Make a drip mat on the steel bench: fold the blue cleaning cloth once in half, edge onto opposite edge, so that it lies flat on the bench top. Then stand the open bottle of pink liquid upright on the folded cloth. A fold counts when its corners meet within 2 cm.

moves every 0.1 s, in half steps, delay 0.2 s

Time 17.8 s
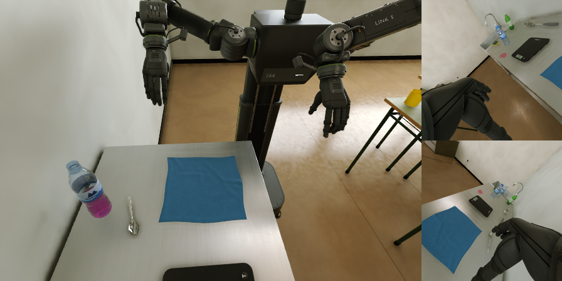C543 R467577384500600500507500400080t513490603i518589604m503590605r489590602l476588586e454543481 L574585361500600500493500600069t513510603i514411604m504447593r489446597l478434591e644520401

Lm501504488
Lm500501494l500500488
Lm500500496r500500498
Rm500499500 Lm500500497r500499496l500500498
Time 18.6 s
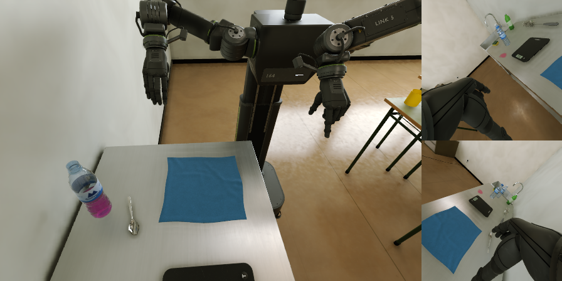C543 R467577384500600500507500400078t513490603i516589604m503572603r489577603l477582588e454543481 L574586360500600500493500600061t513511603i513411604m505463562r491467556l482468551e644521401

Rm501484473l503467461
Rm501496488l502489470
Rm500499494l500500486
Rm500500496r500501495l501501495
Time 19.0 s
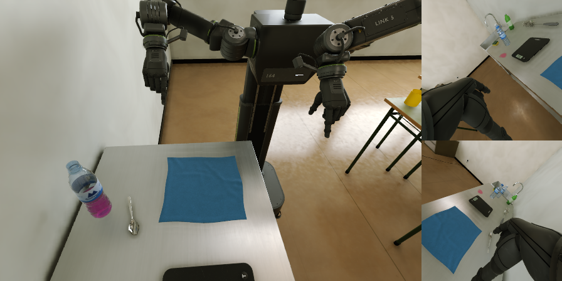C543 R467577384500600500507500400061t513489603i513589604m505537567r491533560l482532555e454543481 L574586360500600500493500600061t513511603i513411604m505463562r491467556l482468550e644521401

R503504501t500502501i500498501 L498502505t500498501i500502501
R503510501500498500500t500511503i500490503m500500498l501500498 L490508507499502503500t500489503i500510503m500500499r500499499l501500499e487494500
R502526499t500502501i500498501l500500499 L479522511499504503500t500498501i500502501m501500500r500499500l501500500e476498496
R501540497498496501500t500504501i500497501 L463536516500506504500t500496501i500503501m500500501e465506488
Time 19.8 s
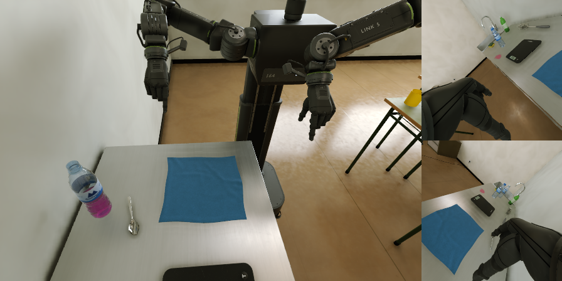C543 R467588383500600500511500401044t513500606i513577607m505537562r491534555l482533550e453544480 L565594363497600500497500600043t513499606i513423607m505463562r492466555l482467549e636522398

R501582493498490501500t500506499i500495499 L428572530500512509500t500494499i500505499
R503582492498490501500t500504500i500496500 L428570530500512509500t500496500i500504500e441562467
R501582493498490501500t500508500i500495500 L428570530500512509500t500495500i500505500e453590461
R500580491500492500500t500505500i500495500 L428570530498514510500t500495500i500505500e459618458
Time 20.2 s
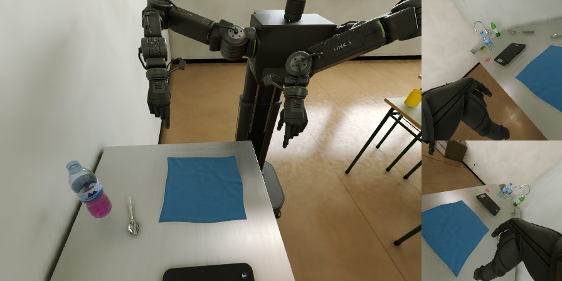C543 R466602381500600499517499402041t513502605i513576605m505537563r491534556l482533551e452546477 L552607368492600500505500600041t513498605i513424605m505463563r492466556l482467550e626530393

R500580491500492500500t500509500i500490500 L427572528498512510500t500490500i500509500e465636462
R503580492498492501500m500500499r500500499l500500499 L427570528498512510500t500491500i500510500m500500499r500500499l500500499e468642471
R501580493498490501500t501517498i501483498m500500497r500500497l501500498 L427570528498512510500t501481498i501519498m500500497r500500497l500500498e465644484
R501582493498490501500t499500500i500498500m501500500r500500499l501500500 L428570530498512510500t499500500i500502500m500501500r500500499l501500500e463644498
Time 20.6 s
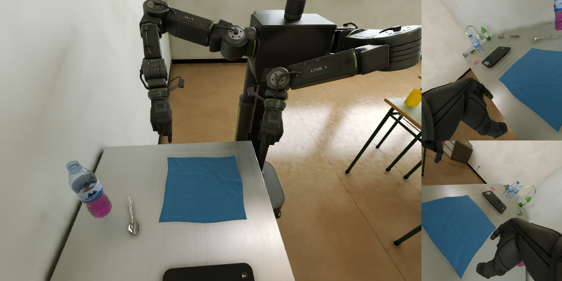C543 R466617379501600499522498403029t513510605i513567606m505537563r491534556l482533550e449549472 L538619372487599501512501599029t513489605i513433606m505463563r492466556l482467550e619552386

R501576493498490501500t499502500i499499500m500500501r500500501 L433566527498512510500t499499500i499500500m500500501r500500501l500500501e464636509
R502570495498492501500l500500501 L439562526498510510500e464622518
R502554495498494501500 L452548520499508507500t500499500e472598521
R501538497t500501500 L467534514498506505500e482570518
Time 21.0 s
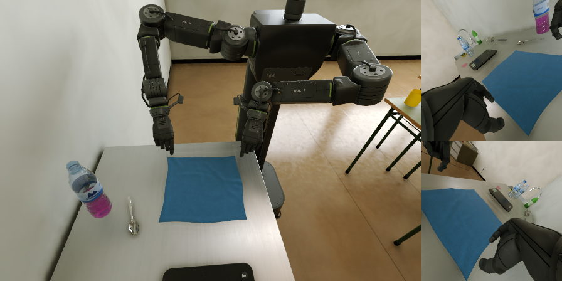C543 R466631377501600497528497404022t512515605i513563605m505537562r492534556l482533550e447553465 L526631377482598501519502598021t512485605i513438605m505464562r492466555l482467550e612575387

R502520499500498500500 L482518509
L494510505
R504502503
hold
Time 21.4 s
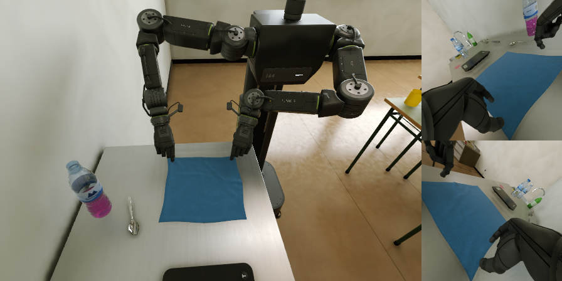C543 R466636377501600497530497405021t512516605i513563605m505537562r492534556l482533550e447555462 L521636379480598501522503598021t512484605i512438605m505463562r492466556l482467550e610584389

hold
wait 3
R504496503 L504496503
hold
R504496503
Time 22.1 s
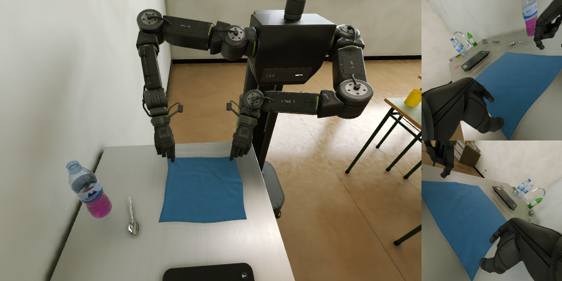C543 R466636377501600498530497405021t512516605i513563605m505537562r492534556l482533550e447555462 L521636379480598501522503598021t512484605i512438605m505463562r492466556l482467550e610584389

hold
hold
R501512502 L502512504e499524507
R499526503 L500526504e500544513
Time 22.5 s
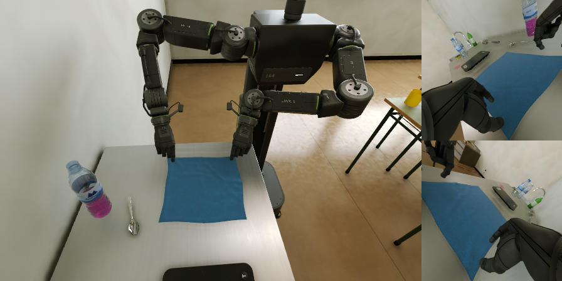C543 R466636377501600498530497405021t512516605i513563605m505537562r492534556l482533550e447555462 L521636379480598501522503598021t512484605i512438605m505463562r492466556l482467550e610584389

R497540504 L500542504e501560520
R497546504 L499546503e500560522
R499540503 L499540503e500554522
R501528502 L501530502e500540518
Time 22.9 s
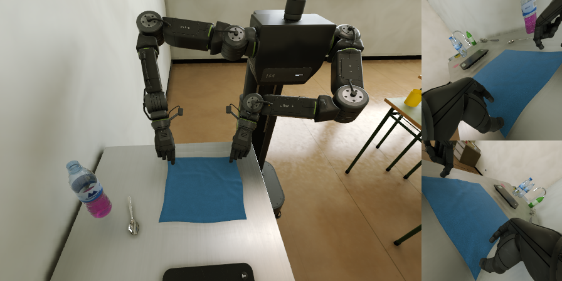C543 R465642377501600498530497405021t512516605i513563605m505537562r492534556l482533550e446557460 L521642379480598501522503598021t512484605i512438605m505463562r492466556l482467550e610593392

R503514501 Le501524511
hold
hold
Rt501500500
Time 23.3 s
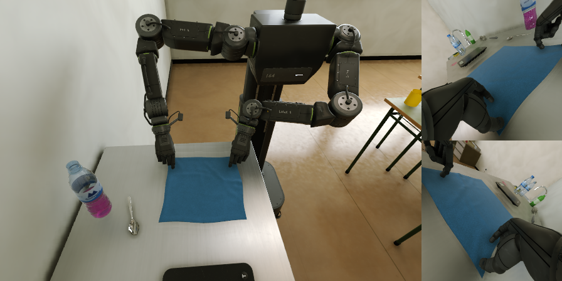C543 R465646377501600498530497405021t512516604i513563605m505537562r492534556l482533550e446558458 L521646379480598501522503598020t513483604i512438605m505463562r492466556l482467550e611598394

Lt499501500
Rt501503500i500497500 Lt499498500i500503500
R502502499r500500499 L499502498t500497500l501500499
R504502496t501508499i501492499m500500498r500500498l500500498 L498502496t500492499i501508499m500500498r500500498l501500498e499512507
R505502493t501504500i500496500m501500500r500500499l501500500 L499502494t500488498i501511498m500500497
R505500493t501504500i500495500m500500501r500500501l501500500 L498502492t500492499i501507499r500500497l501500498
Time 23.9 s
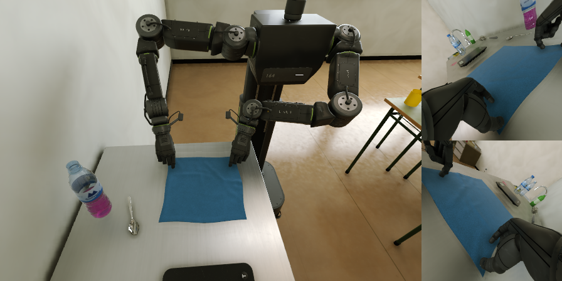C543 R465646377501600498530498405017t512518604i513559605m505537562r492534555l482533550e446558458 L520646379480598501522503598016t513481604i513441605m505463562r492466555l482467550e610599394

R505500493t500502500i499497500m500500501r500500501l500500501 L500500491t500492498i501507498m500500497l501500498
R505500493t500503500i500496500 L499500494t499497500i500503500m500500497r500500498
R505500493t500503500i500495500 L499498494t499502502i499499502m500500503r500500503l500500502
R505500493t500503500 L499498494t499502502i499498502
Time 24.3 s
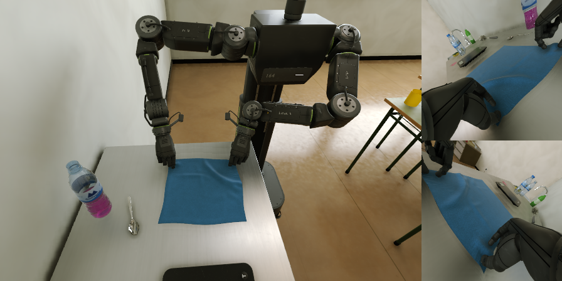C543 R466646375501600498530498405010t512522604i513554605m505537562r492533556l482533550e446559457 L520646377480598501522503598001t514470602i514450603m505463558r492466552l483467547e610600395

R505500493t500503500i500495500 L501498493t499500501i499501501
R505500493t500503500i500495500 L501500493t499497501i500505500l500500501
Rt501503500i501495500 Lt500496500
Rt501503501i501495500 Lt500496500i501505500
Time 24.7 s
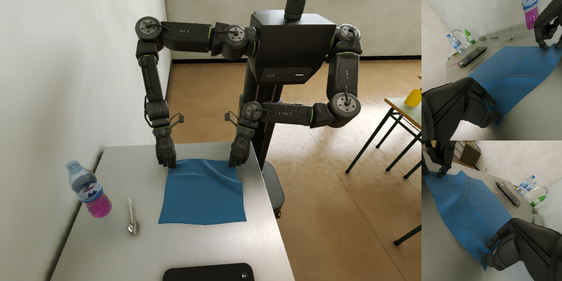C543 R466646373501600498530498405004t512525604i513549605m505537562r492533556l482533550e446560456 L520646376480598501522503598002t513471604i513450606m505464562r492466556l482467550e610599395

Rt501503501i501495500 L500500500t500496500i501505500
Rt500504500i500495499 Li501505499
Rt500506500i500495499 Lt499496500i500506498
R501498502t500506500i501496499 Lt499496500i500505498
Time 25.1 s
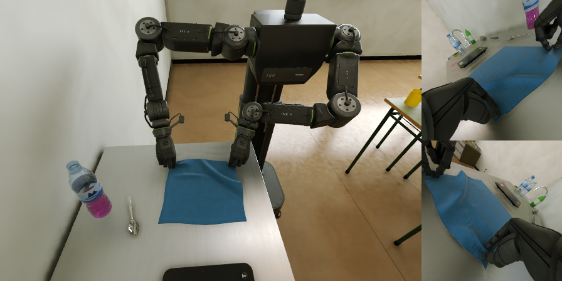C543 R466646373501600498530498405000t513529605i514543605m505537562r492533556l482533550e446560455 L520646375480598501522503598000t513467604i514456606m505463562r492466556l482467550e610599395

R501490502t500506500i501496499 L503492501t500495500i501503499
R501480502t500506500 L503480501t500494499
R501462502t501508498i501494498 L504462503t500493499
R501450502t501513495i501488495m500500498r500500498l500500498 L504450504i500504499
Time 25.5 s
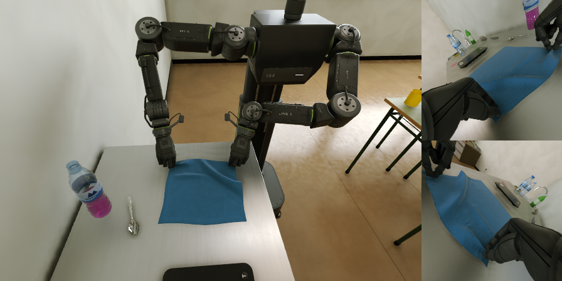C543 R466645373501600498530498405000t512531606i514543605m505537562r492533556l482533550e446559456 L520645375480598501522503598000t513465605i514456605m505463562r492466556l482467550e610599394

R502450504t502517493i503485493m500500497l501500498 L504450504e501474488
R502460504i503485494r500500497 L504460503t500492498i500504499e499474489
R503476501m500500497l501501498 L503476501t500499499i500501500r500500499e498482492
R503488501r500500498l501500498 Li500502499e498492496
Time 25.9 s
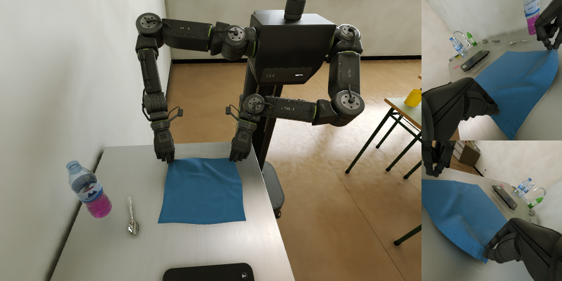C543 R466637373501600497530497405000t512532605i514542605m505537560r492533553l482533548e446557460 L520637375480598501522503598000t512464606i514455606m505463562r492466556l482467550e611595392

Rt502516494m500500497r500500498l500500498
Rr500500498l500500498 L502498504t501496498i501506498
Rm500500497r500500498l500500498 Lt501493498i501507498m500500498r500499499l500500499
Rr500500498 Lt501494498r500500498
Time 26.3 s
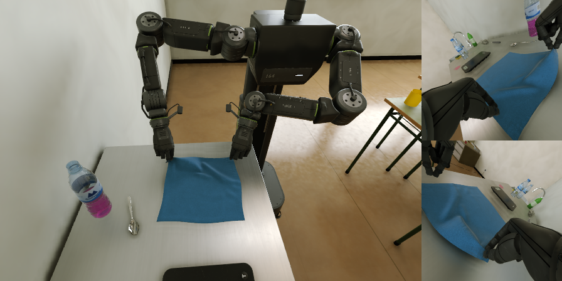C543 R466635373501600498530497405000t512531605i514541605m505537557r492533551l482533546e446556460 L520636375480598501522503598000t512465605i514455606m505463562r492466555l482467550e611594392

Rm500500498r500500498l500500498 L502502504t501497499i501504499r500500499l500500499
Rm500501498r500501498 L499502503t500500499i500501499m500500501r500500501
Rl500501499 L498504505501500502500t500507500i499494500m500500502l500500501
L498506505t500502500i500499500
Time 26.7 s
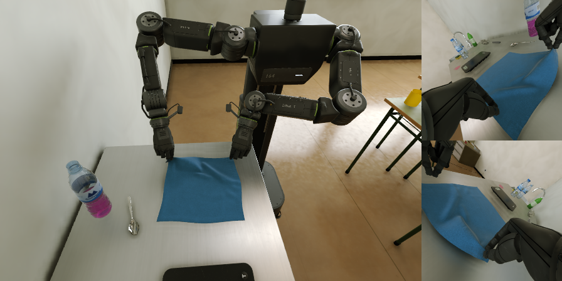C543 R466635373501600498530497405000t512531605i514541605m505537554r492533549l482533544e446556460 L520636375480598501522503598000t512465605i514456606m505463560r492466554l482467549e610594392

Rr500501499 L499508507t500506500i499494500
Rl500501499 L499508507t500502500i500499500
L497508508t500507500i499493500
Rr499501499 L496508506499500503500t501501500i500499500
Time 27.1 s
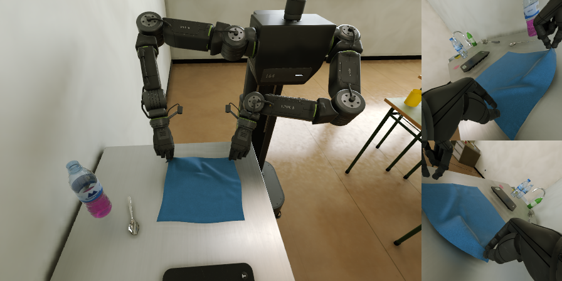C543 R466635373501600498530497405000t512531605i514541605m505538553r492535548l482534543e446556460 L519637376479598502522503598000t512470605i513451606m505463562r492466555l482467550e610595393

L496508506t500506500i499494500
L497508508t500501500i500499500
Rr500501500 L497510508t500506500i500493500
L497512508t500509500i500491500
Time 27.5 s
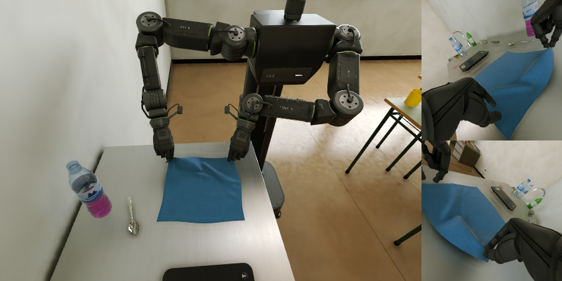C543 R466635373501600498530497405000t512531605i514541605m505538553r491535547l482535543e446556460 L518639377478598501522503598007t512475605i513447606m505463562r492466555l482467550e609596393

L498520505501500502500
L500530504
L502532504
L502528504
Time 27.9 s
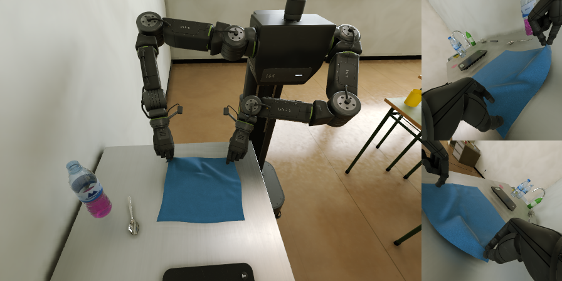C543 R466635373501600498530497405000t512531605i514541605m505538553r491536547l482535543e446556460 L518643378478597502522503598019t512483605i513438606m505463562r492466555l482467550e609598394

L501516502
Lt501497500i500503500
L502504499t501493499i500506499
L500504496t501489498i501510498m500500497r500500498l500500498
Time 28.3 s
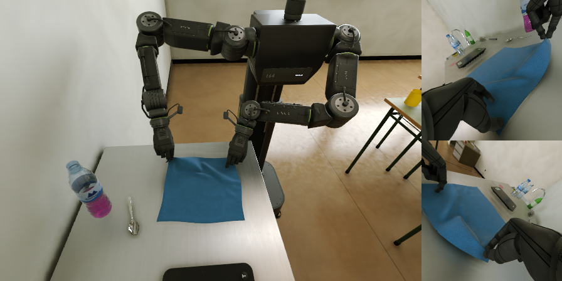C543 R466635373501600497530497405000t512531605i514541605m505538553r491536547l482535543e446556460 L518646378478597502522503598020t512483605i513438606m505463562r492466555l482467550e609600395

L500504491t501487497i501511497l501500498
L500502491t500493499i501505499m500500497r500500497
L500500491t500494499i501505499m500500497l501499498
L499498494t499495499i500504499r500500498
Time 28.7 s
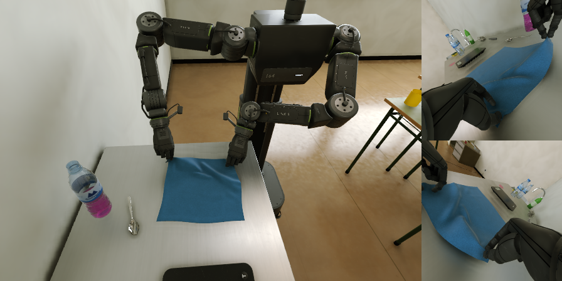C543 R466636373501600498530497405000t512531605i514541605m505538553r491536547l482535543e446556460 L517646377478597502522503598002t514471602i514449603m505463559r492466553l482467548e609600395

Li500505499m500500497r500500498l500500498
L502498499t500496499i500504499r500500498l500500498
Lt500497500i500504500m500500498r500500498
Lt500497500m500500498r500500498l500500498
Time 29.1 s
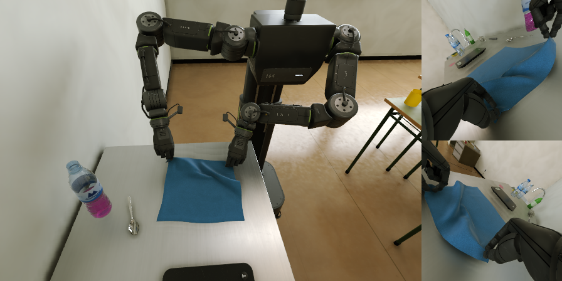C543 R466636373501600498530497405000t512531605i514541605m505538553r491536547l482535543e446556460 L517646376478597502522503598000t513467602i514454603m505463556r492466551l482467546e609600395

Lt500496499i500504499m500500498r500500498
Lt500496499m500499498r500499498l500499498
L501496502t500498500i500502500l500499499
L501490502t500502501i500498501m500500502r500500501l500500501
L501484502t499508502i499493502m500501506r500501505l501501504
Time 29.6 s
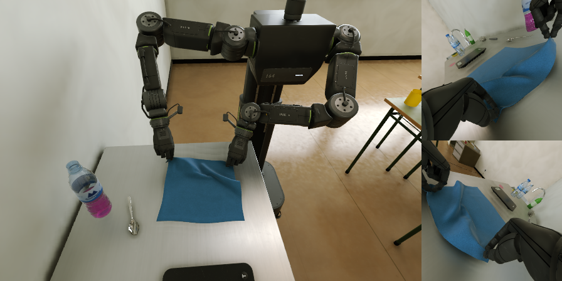C543 R466635373501600498530497405000t512531605i514541605m505538553r491536547l482535543e446556460 L517646375478597502522503598000t513466602i514454603m505463553r492465548l482466543e609600395

L502478504t499512502i499489502m500501505r500501504l500501504
L502478504502500499500t500508501i499493501m500500506
L503484505t500509500i499492500m500500504r500500502
L503490505504500498500t500502500i500498500l500500501
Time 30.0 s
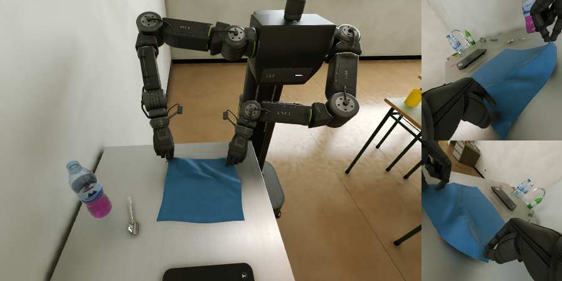C543 R466635373501600498530497405000t512531605i514541605m505538553r491536547l482535543e446556460 L517643375478597502521503598009t513476604i513445606m506464559r492466552l482467547e609599395

L503492505504500500500t500507500i500494500m500500502l500500501
L502492504504500500500r500500502l500500501
L502494504i500496500l500500502
L502496504502500499500
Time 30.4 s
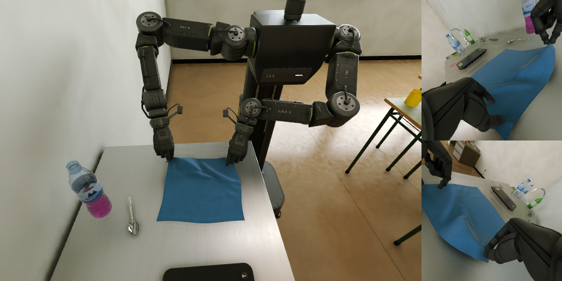C543 R466635373501600498530497405000t512531605i514541605m505538553r491536547l482535543e446556460 L517642376478598505522500598018t513482604i513440605m506464562r492467554l482467548e609598394

hold
hold
L503504505
L502510508
L501518511
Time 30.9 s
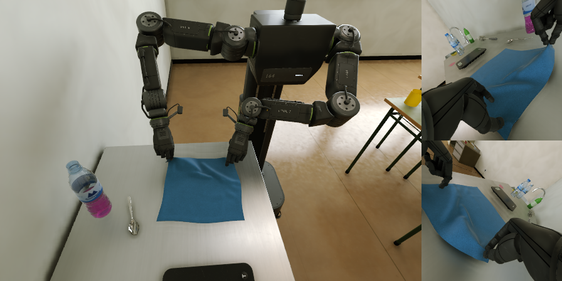C543 R466635373501600498530497405000t512531605i514541605m505538553r491536547l482535543e446556460 L517641376479598505522499598020t513484604i513438605m506464563r492467555l482467550e608598394

L501522511
L500520509
L500514504
L501508502
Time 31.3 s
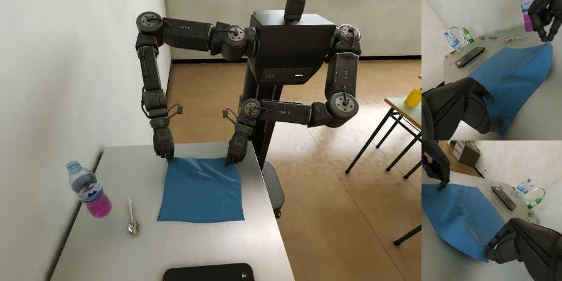C543 R466635373501600498530497405000t512531605i514541605m505538553r491536547l482535543e446556460 L517645378479598505522499598020t513484604i513438605m506464563r492467555l482467550e608600395

hold
hold
L502502499t500497500i500502500
L501502497t500496500i500504500
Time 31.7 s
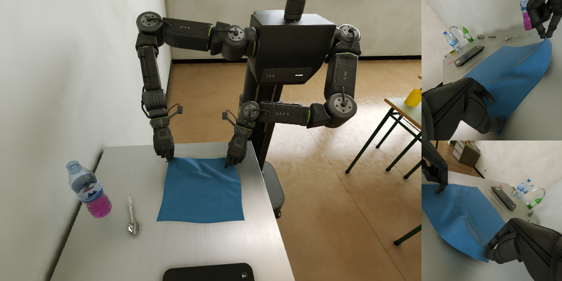C543 R466635373501600498530497405000t512531605i514541605m505538553r491536547l482535543e446556460 L517646378479598505522500598020t513484604i513438605m506464563r492467555l482467550e608600396

L500502496t500491499i500509499m500500498r499499499l501500499
L500502496t500488497i501512497m500500497r500500497l501500498
L502502495t500488497i501512497
L502500495m500500497r500500498l500500498
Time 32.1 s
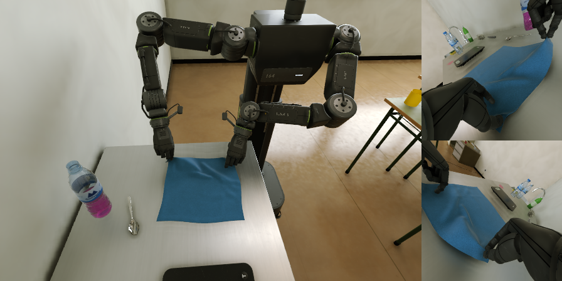C543 R466636373501600498530497405000t512531605i514541605m505538553r491536547l482535543e446556460 L517646377479598505522499598009t513476603i513446604m506464561r492466554l482467549e608600396

L501498493t500495499m500500497r500500498l500500498
L499498494t500497500i500503500r500500498
L500498496t500497500m500500497r500500498l500500498
L500498496t500497500i500503500r500500498
